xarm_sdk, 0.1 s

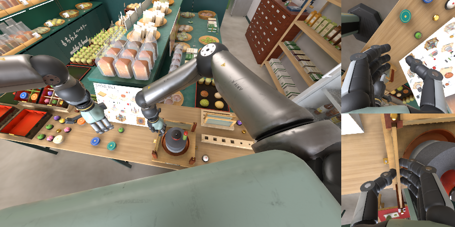R 439 1 137, -5 -11 -99, -34 -93 12, 3, tips 0 -11 144, 23 9 146, 0 9 147, -23 9 146. L 446 252 307, -1 -1 -100, 94 34 -1, 31, tips 0 25 145, 23 -24 146, 0 -24 146, -23 -23 146. Base. Camera 125 -11 805, 54 -11 -83, -19 -98 0
right.set_servo_cartesian([438.5, 1.3, 137.0, 173.3, 0.5, -20.3])
right.set_gripper_position(17)
right.move_thumb(0.0, -11.2, 144.4)
right.move_index(23.0, 9.1, 146.3)
right.move_middle(0.0, 9.0, 146.6)
right.move_ring(-23.0, 9.1, 146.4)
left.set_servo_cartesian([446.4, 251.7, 307.0, -179.4, 0.2, 110.0])
left.set_gripper_position(210)
left.move_thumb(0.0, 25.0, 144.9)
left.move_index(23.0, -23.6, 146.4)
left.move_middle(0.0, -23.8, 146.4)
left.move_ring(-23.0, -23.4, 146.3)
base.move(0.0, 0.0, 0.0)

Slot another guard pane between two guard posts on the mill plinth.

right.set_servo_cartesian([438.4, 1.1, 136.2, 173.3, 0.6, -20.3])
right.set_gripper_position(46)
right.move_thumb(0.0, -14.8, 144.4)
right.move_index(23.0, 12.6, 146.4)
right.move_middle(0.0, 12.6, 146.6)
right.move_ring(-23.0, 12.5, 146.5)
left.set_servo_cartesian([446.6, 251.6, 307.0, -179.4, 0.1, 110.0])
left.set_gripper_position(212)
left.move_thumb(0.0, 25.2, 144.9)
left.move_index(23.0, -23.7, 146.3)
left.move_middle(0.0, -23.9, 146.3)
left.move_ring(-23.0, -22.8, 146.6)
base.move(0.1, 0.0, 0.0)
